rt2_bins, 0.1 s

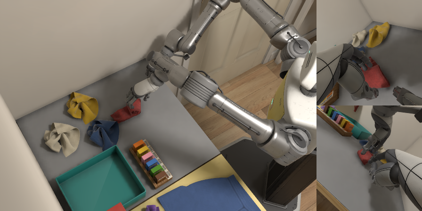R 672 -96 30, 15 30 -94, 43 84 34, 0, tips 27 86 101, 32 119 131, 5 44 71, -10 41 63. L 705 39 57, 9 8 -99, -76 -64 -12, 56, tips 13 -15 134, 25 -87 135, 7 -87 135, -11 -88 131. Base. Camera 452 919 1504, 9 -52 -85, -96 -26 6

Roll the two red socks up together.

0 128 128 128 128 128 128 255 128 128 128 128 128 128 128 128 128 128 128 128 128 128 128 128 128 128 109 128 128 128 128 128 128 128 128 128 128 128 128 128 128 128
